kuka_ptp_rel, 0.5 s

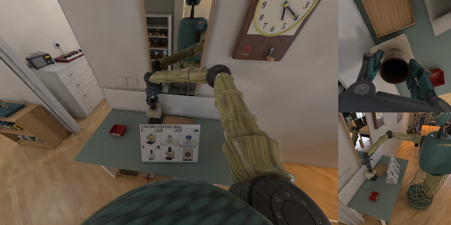R joints 96 30 68 74 101 73 -161, 906 -179 997, 0 0 -100, -38 92 0, 66. Torso joints 776. Base. Head -21 44. Camera 126 -31 1628, 67 -26 -70, -36 -93 0

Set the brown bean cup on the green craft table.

PTP_REL {A1 5.93, A2 -2.74, A3 -11.25, A4 -0.08, A5 8.54, A6 -6.13, A7 49.92}
SET_torso({t1 1.2})
